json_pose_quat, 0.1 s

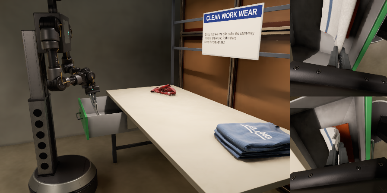R 311 -69 855, 13 3 -99, -97 -20 -13, 5. L 258 180 854, 13 3 -99, -97 -20 -14, 6. Base. Camera 432 -1898 1340, 15 96 -24, 99 -16 -1
{"right": {"position": [0.311, -0.069, 0.855], "rotation": [0.051, -0.773, 0.631, -0.042], "gripper": 0.005}, "left": {"position": [0.258, 0.180, 0.854], "rotation": [0.055, -0.775, 0.628, -0.042], "gripper": 0.006}, "base": [0.000, 0.000, 0.000]}

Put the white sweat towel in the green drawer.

{"right": {"position": [0.292, -0.073, 0.846], "rotation": [0.035, -0.774, 0.632, -0.030], "gripper": 0.000}, "left": {"position": [0.241, 0.177, 0.845], "rotation": [0.043, -0.775, 0.629, -0.031]}}
